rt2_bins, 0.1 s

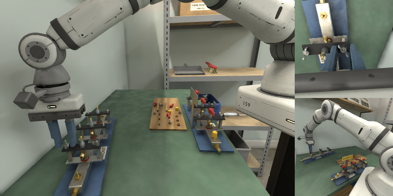R 767 -14 96, 0 -1 -100, 99 -14 0, 24. Base. Camera 643 373 320, -23 -92 -31, -97 25 -3

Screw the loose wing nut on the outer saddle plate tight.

0 128 128 127 128 128 128 199 128 128 128
